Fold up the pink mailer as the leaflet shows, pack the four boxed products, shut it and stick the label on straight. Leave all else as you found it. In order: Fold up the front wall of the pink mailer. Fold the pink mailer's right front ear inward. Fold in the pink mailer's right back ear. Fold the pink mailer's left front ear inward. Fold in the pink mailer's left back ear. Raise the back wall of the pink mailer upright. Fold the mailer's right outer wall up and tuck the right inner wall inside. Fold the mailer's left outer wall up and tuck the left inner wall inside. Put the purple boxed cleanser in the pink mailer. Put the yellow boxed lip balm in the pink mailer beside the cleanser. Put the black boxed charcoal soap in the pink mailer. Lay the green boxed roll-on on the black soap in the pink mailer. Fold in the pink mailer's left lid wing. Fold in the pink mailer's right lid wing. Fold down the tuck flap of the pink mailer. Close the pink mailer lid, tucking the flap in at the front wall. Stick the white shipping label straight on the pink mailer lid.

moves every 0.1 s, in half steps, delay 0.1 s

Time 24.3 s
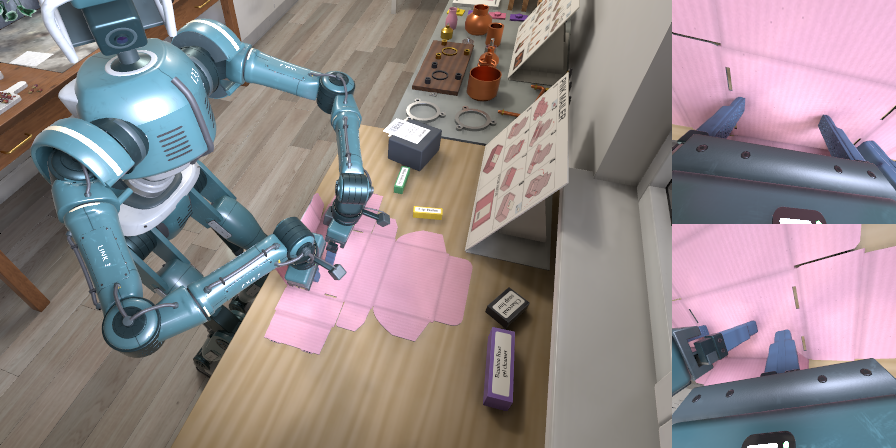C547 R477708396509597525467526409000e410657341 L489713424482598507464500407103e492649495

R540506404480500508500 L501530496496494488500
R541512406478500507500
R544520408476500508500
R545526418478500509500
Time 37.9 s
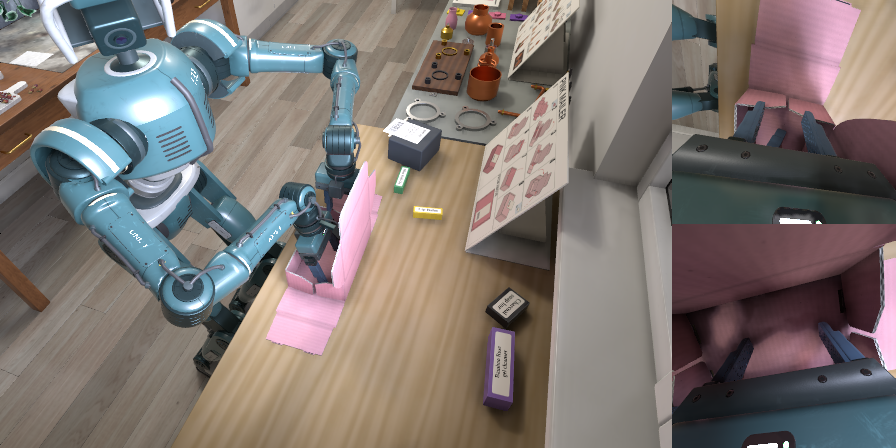C547 R485714411526596490467499405092e428658355 L493699442499600500595501468053e495640517

hold
hold
R488492493503500503460
R483450481503500503460e491468473
R490412464501500498460 Le499504496
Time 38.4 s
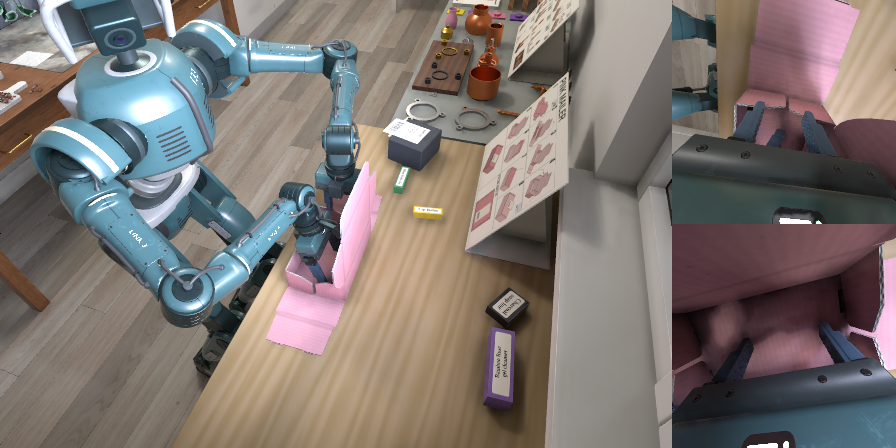C547 R483714411525596491468499405089e428657354 L493699442499600500595501468053e495640517

R487406453500500500460
R480432431501500503460
R476460415502500505460
R472484402504500508460
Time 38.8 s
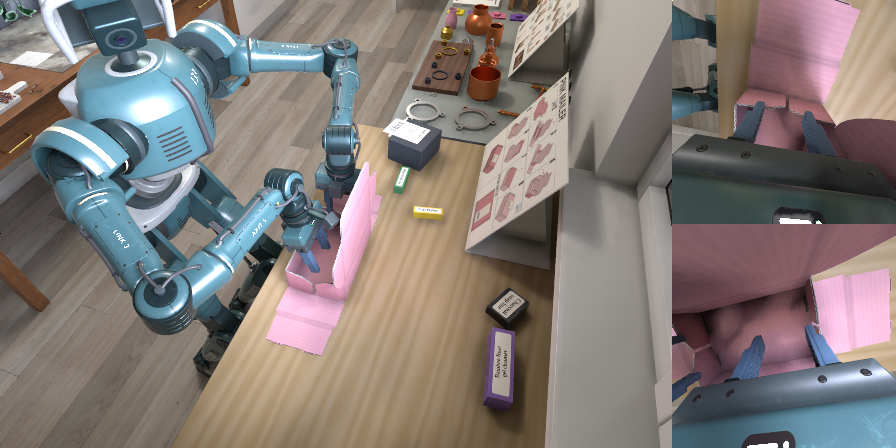C547 R480696401525596491468500405053e422648345 L493699442499600500595501468053e495639517

R471498398503500510460
R470508395503500510466
R474512397502500511500
R484524398505500515500e443484475
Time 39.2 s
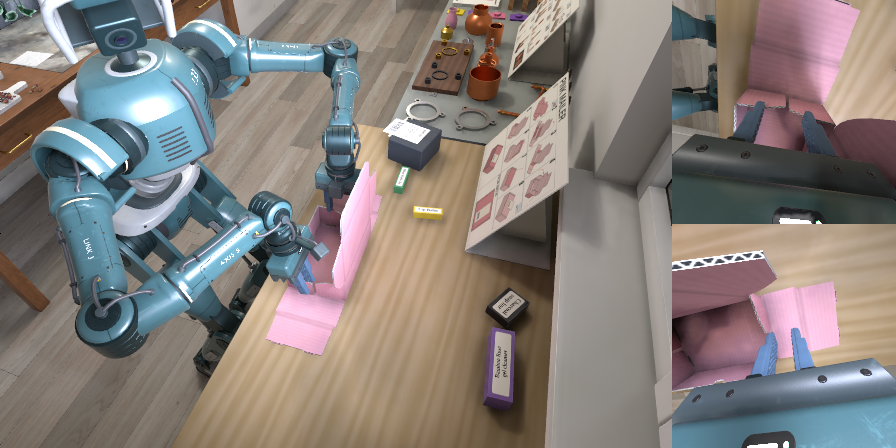C547 R473694380520598493468500405017e406645334 L493699442499600500595501468053e495639517

R491536401508500520500e466494488
R504550408508500524500e492506499
R511556419507500526500e512512507
R510540450505500517500
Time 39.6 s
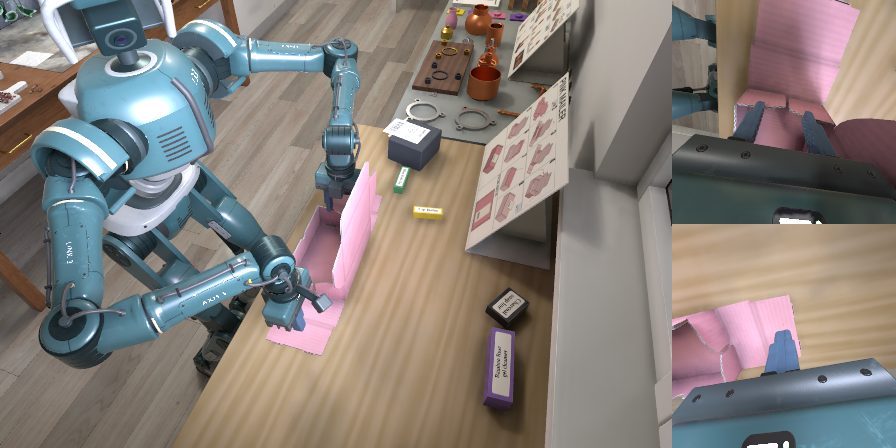C547 R470700360507600498468501405000e398644331 L493699442499600500595501468053e495639517

R507518481
hold
hold
hold
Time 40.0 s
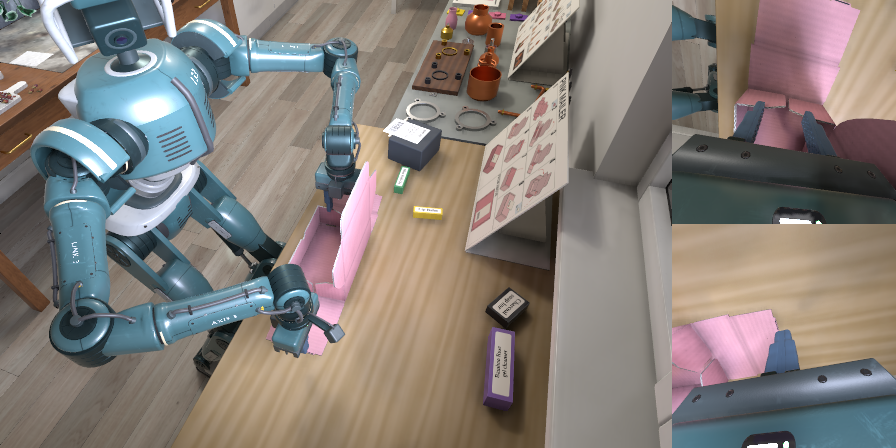C547 R471705353500600500468500405000e400645332 L493699442499600500595501468053e495639517

hold
hold
R504504499
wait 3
R505530491
R508554484
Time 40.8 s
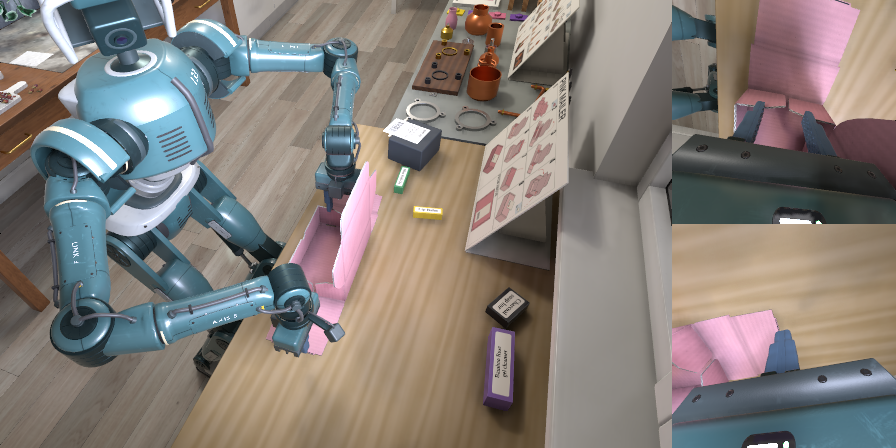C547 R472705354500600500467500405000e400645332 L493699442499600500595501468053e495639517

R507560486
R507546498
R510526514
R512508526
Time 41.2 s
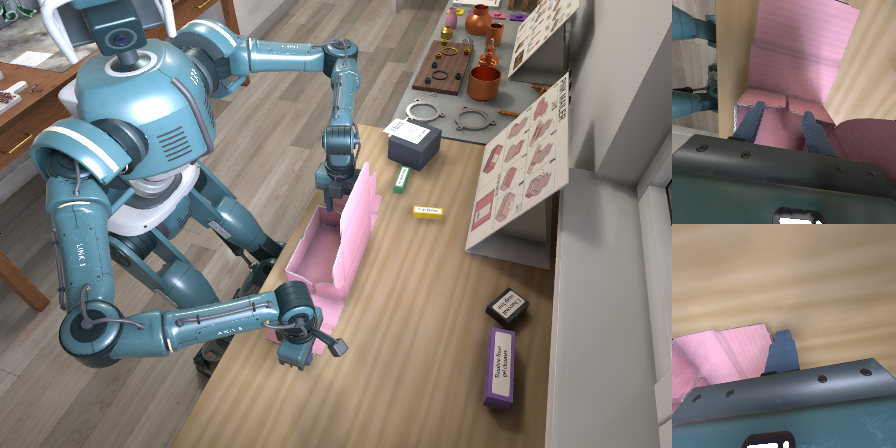C547 R472714351500600500467500405000e401649334 L493699442499600500595501468053e495639517

R511494528
R508478520
R511462523507498498500 L506532500500500500500
R512458532511498498500
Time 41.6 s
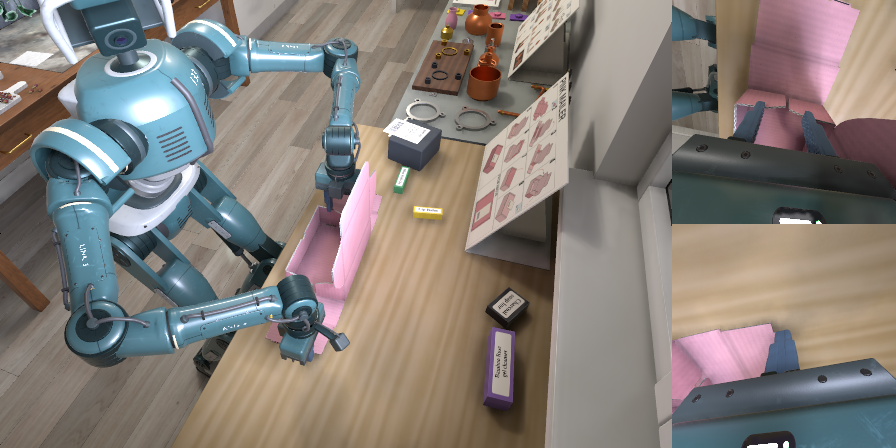C547 R473713353499600498467498406000e402649334 L493699442499600500595501468053e495639517

R511464540524498494500
R507472550534498489500e480492491
R502490558541498487500
R496510563543498488500
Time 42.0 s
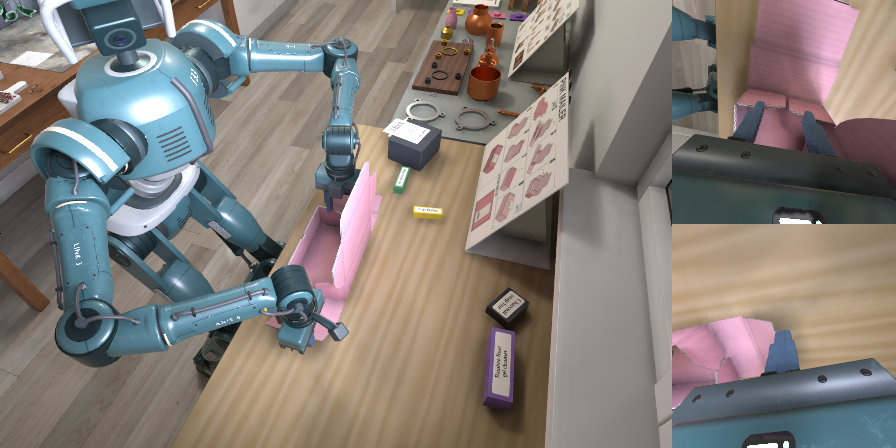C547 R474704358505599510467511406000e400646332 L493699442499600500595501467053e495639517

R496526545540500489500 L506532500
R496534535536500490500
R498542523532500488500
R496548524529498491500
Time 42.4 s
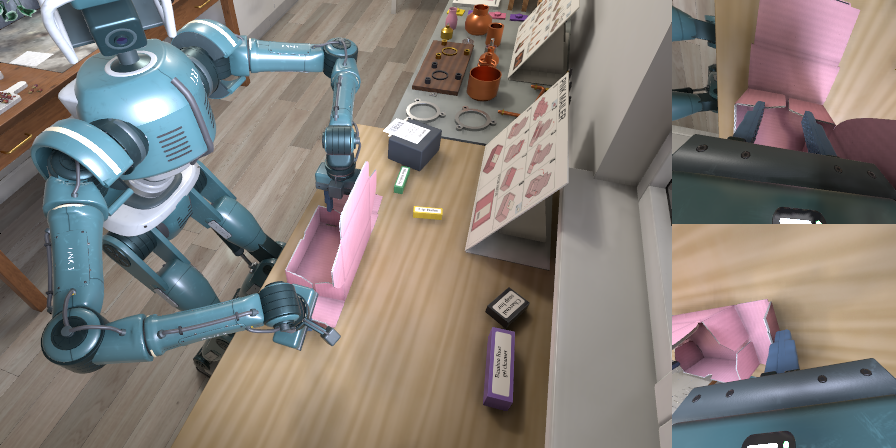C547 R474707367513592536469539413000e394650332 L493699442499600500594501467053e495639517

R495548526523498496500
R497542533517496500500
R495528537510496502500
R496512541506496502500
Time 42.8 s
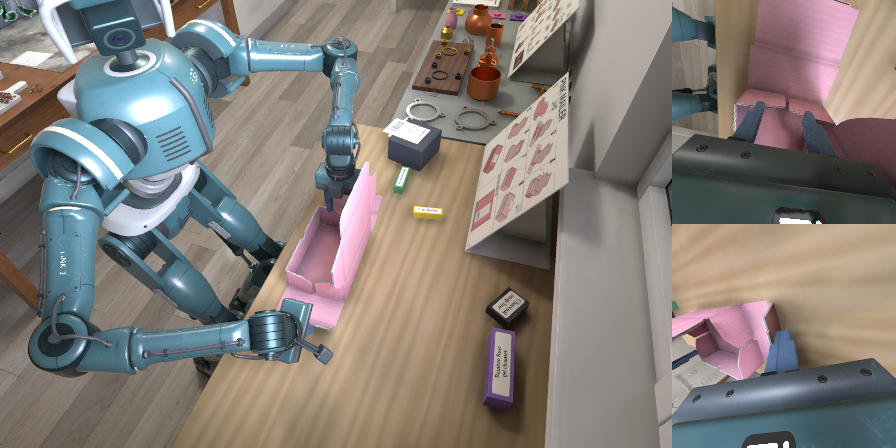C547 R473709367521584550473554420000e389652331 L493699442499600500594501467053e495639517

R501492545506494496500
R506474549509494488515
R515464542508496484500
R515466535504498482528
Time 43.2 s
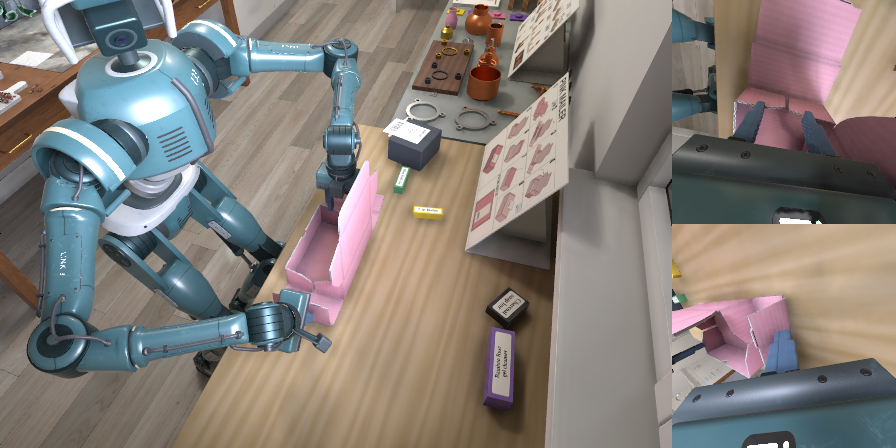C547 R474706373524581553477558422002e387653331 L493699442499600500594501467053e495639517

R522472540498498482500
R525478543496498482524
R529484543494500481500
R529492538492500480521
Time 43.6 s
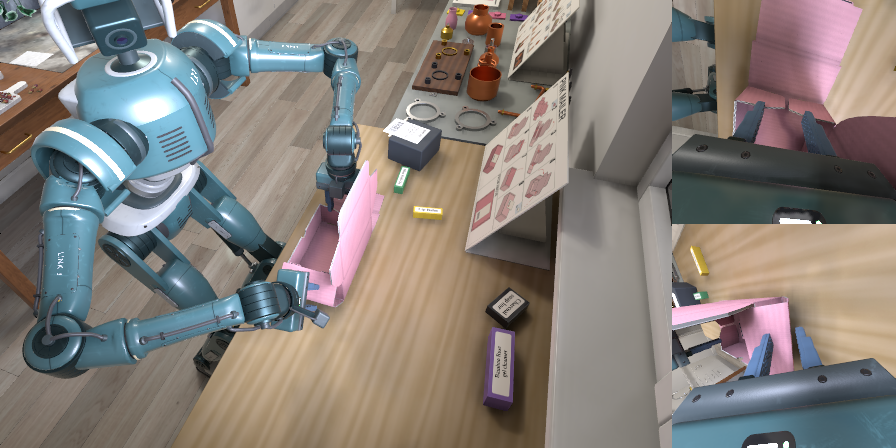C547 R477699381534577553486560422038e387652331 L493699442499600500595501467053e495639517

R527498536492500480500e510502502
R526502535492500480500
R526502539494500481500
R527502542493500485497
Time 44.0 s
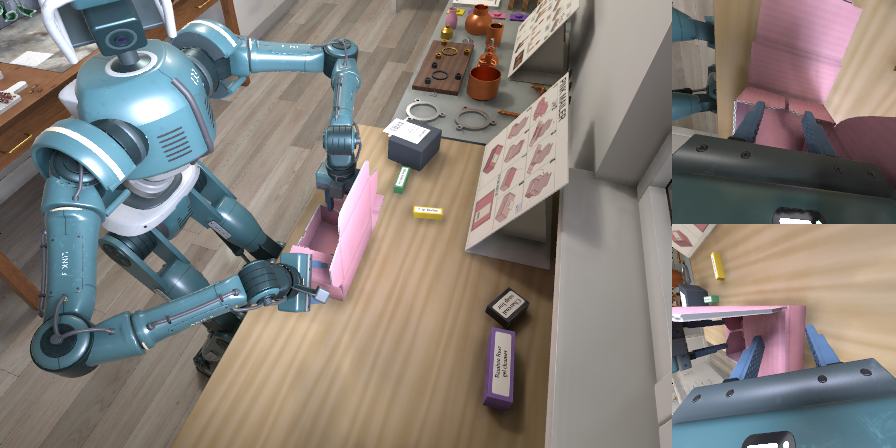C547 R482698388544575550493558419059e389653332 L493699442499600500595501467053e495639517

R519506530484506492500
R511510510474512497495
R508514503468514499500
R508516503468516499494
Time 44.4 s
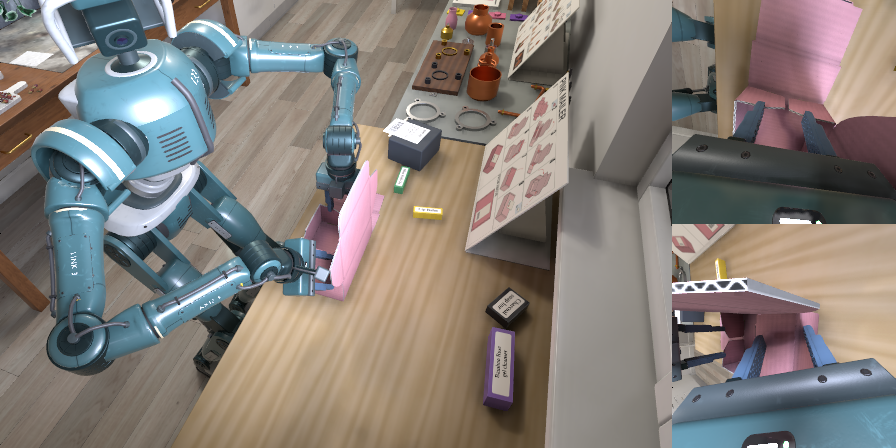C547 R485698394553576538495548412052e393655333 L493699442499600500595501467053e495639517

R506520500468516499500
R506522500468516499492
R503528497468518501500
R501532496470520502490 L503530499500500500503
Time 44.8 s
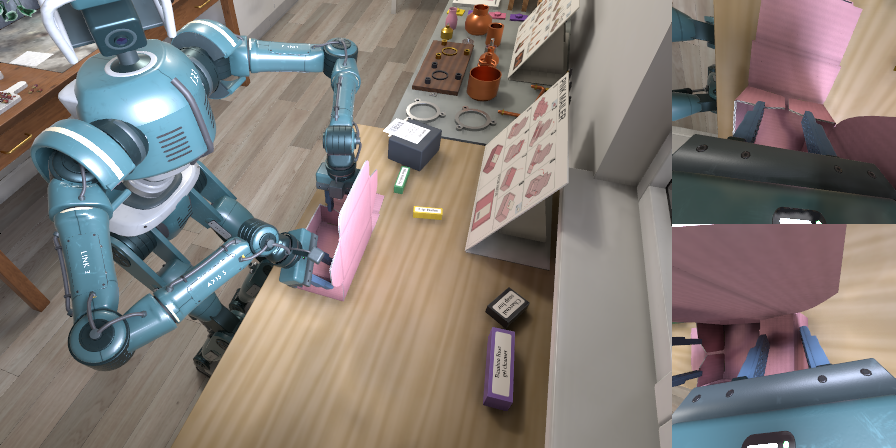C547 R486700394558580512484525405042e400657336 L493699442499600500595501467053e495639517

R500536494469520497500 L503522499
R498538495473516492490 L503514499
R496536492481512495490 L503506499498498499500
R496534492491506501500 L503498499
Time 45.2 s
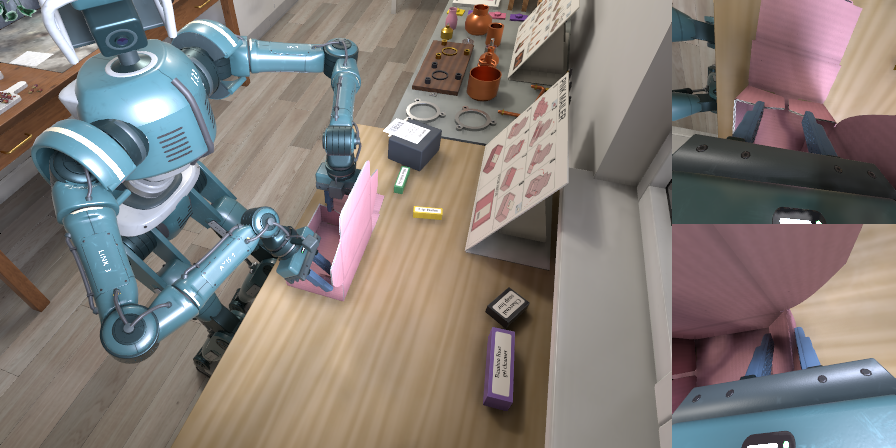C547 R486704392561578487472506404031e406663341 L493699442499600500594501467054e495639517

R495536490496504505496 L503498499
R494536487498502506495e494502500
R495530490e494500498
R495522490e495498496
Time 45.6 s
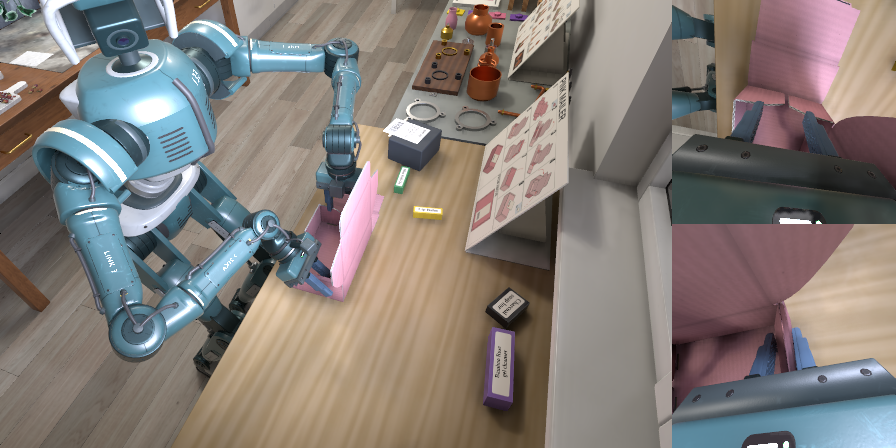C547 R486709391562576479467501406023e407665343 L494698442500600500595500468056e495639517

R495520490501500504490
R496520492499500504490
R496520492499498502490
R498518495499498502491
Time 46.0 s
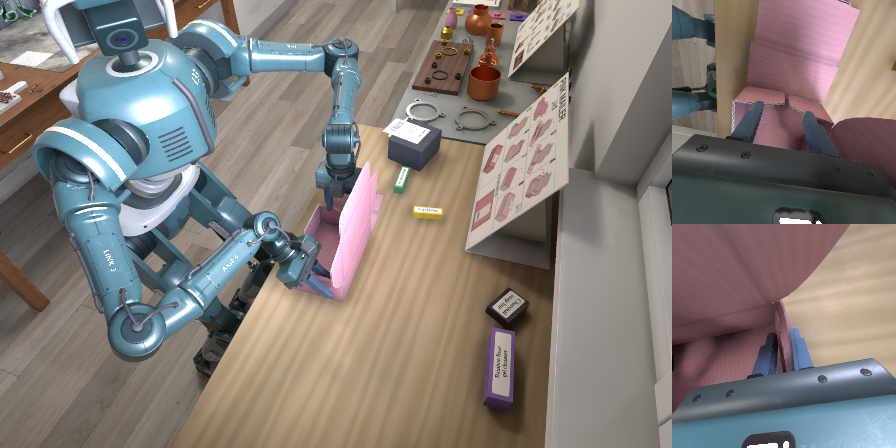C547 R486710391561576479467500406019e407664342 L493698442500600499595500468056e495639517

R498518495499498502491
R498518495500498500492
R497518497500498500492
R499518497500498500492
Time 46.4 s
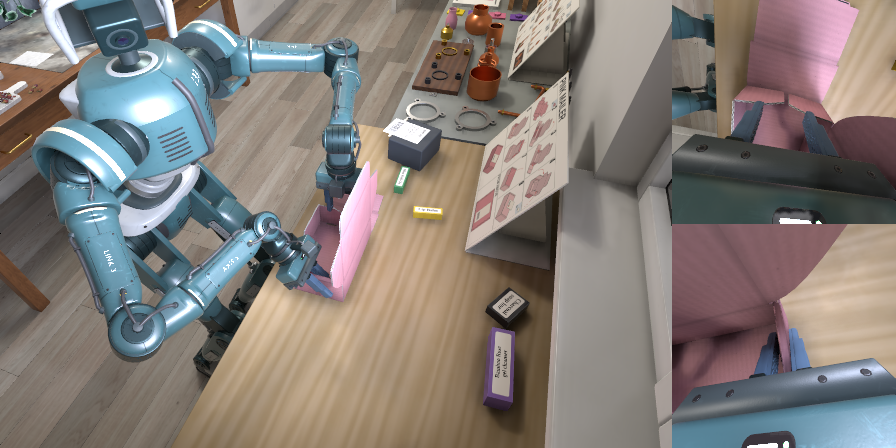C547 R485710390561577478467500406015e407664342 L493698442500600499595500468056e495639517

R499518497502498501493
R499516497502498501494
R499516497500498500494
R499516497500498500494
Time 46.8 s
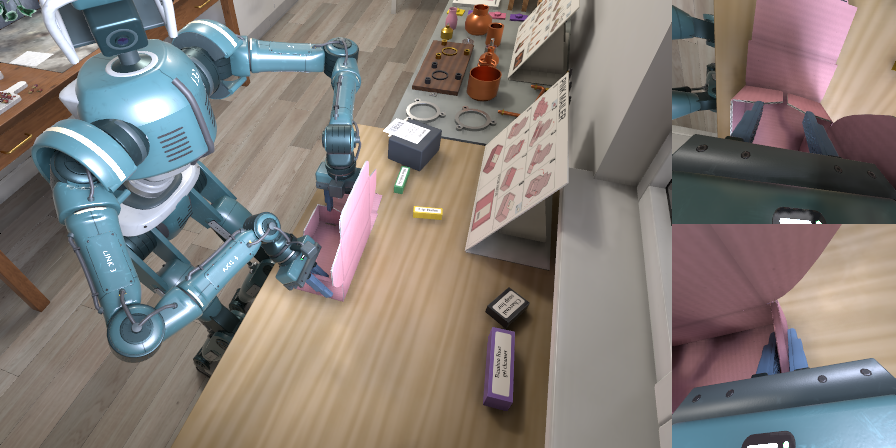C547 R485710390561577479467500406012e407664342 L493698442500600499595500468056e495639517

hold
hold
hold
hold
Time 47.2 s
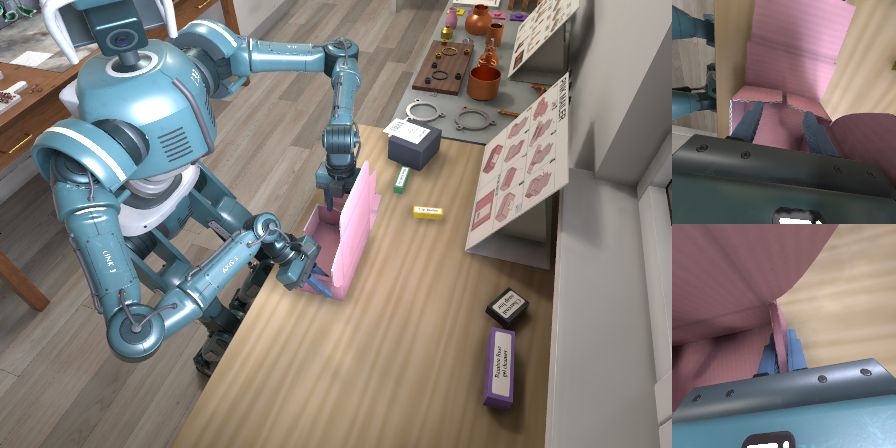C547 R485710390561577479467500406010e407664342 L493698442500600499595500468056e495639517

L503502499
hold
hold
hold
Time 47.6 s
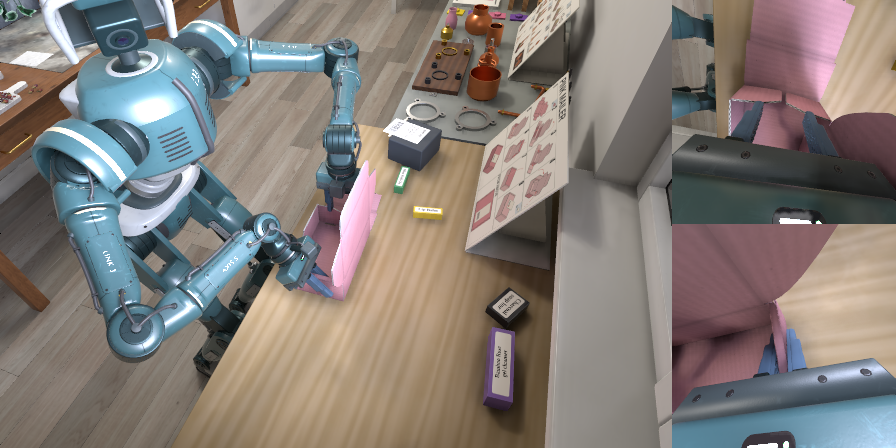C547 R485710390561577479467500406009e406664342 L494698442500600499595500468056e495639517

hold
hold
hold
hold
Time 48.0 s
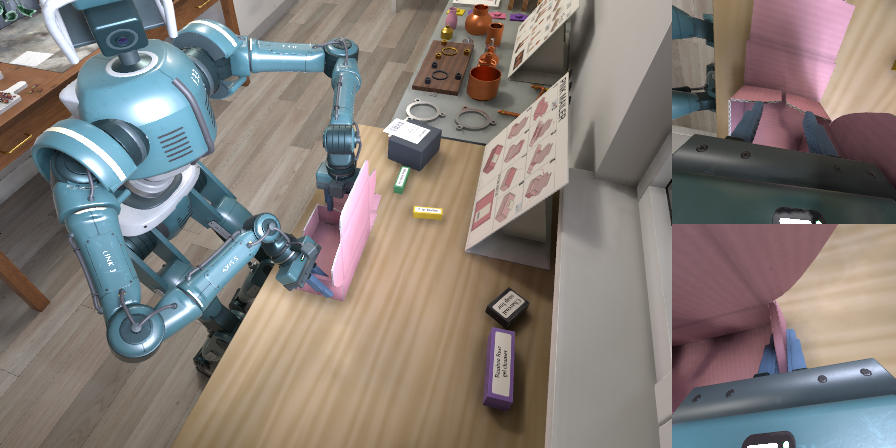C547 R485710390561577479467500406009e406664342 L494698442500600499595500468056e495639517

hold
R498518499500498500506
R499524497 L500498500501502498500
R498532495 L495480507499512491500
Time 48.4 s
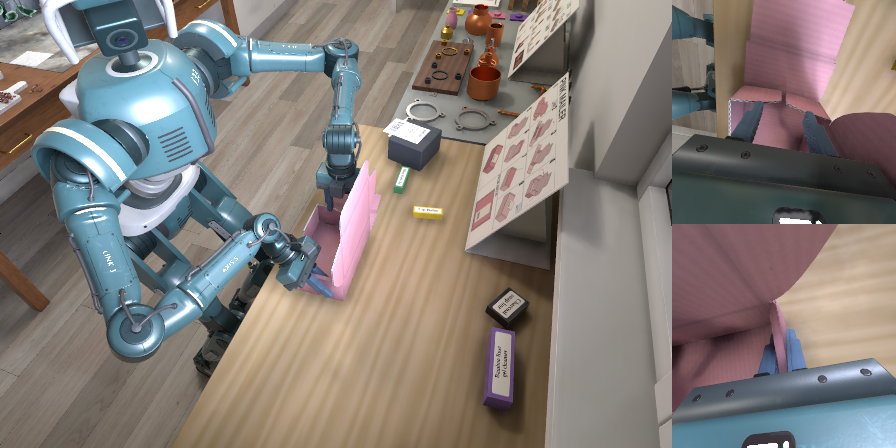C547 R485710390561577479467500406009e407664342 L494698442500600499595500468056e495639517

R496540492500500500506 L491464514498524482497
R495548490 L494470521498536482500
R495552490 L499488525501544485497
R495552490 L504500529502550488497
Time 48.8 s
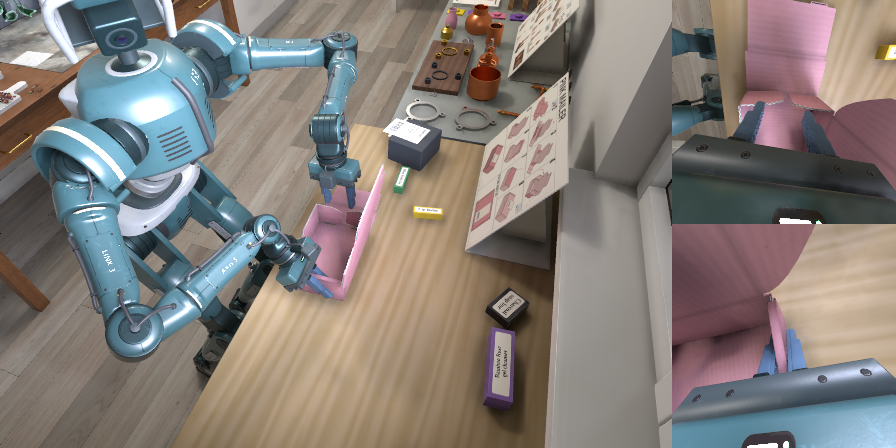C547 R485711390560577480467501405010e406664342 L492693445510599497588490454053e495635520

R496550488498500499500 L508502531503550491497e494488540
L512502532505550493497e492486544
L517504536506550496497e489490541
L521508542507550498497
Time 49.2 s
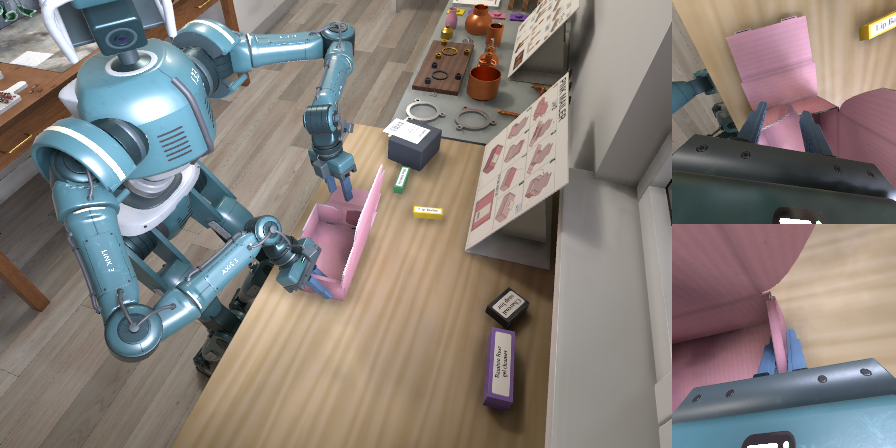C547 R485712390559578480468501405009e406664342 L493692452517598495565485425047e494633529

L527512548508550501497
R498546489 L529514549509550503497
L531514550509550503497
L533516550509552503497
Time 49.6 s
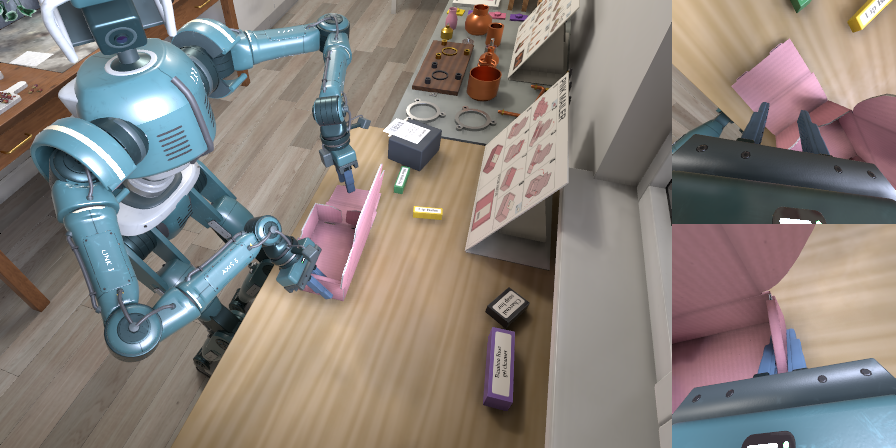C547 R485712390559578481468501405010e406664342 L497694462515599494534489407041e490632539

L535518549509552503497
L540522542511550506497
L543528535509550510497
L547534528510548514497
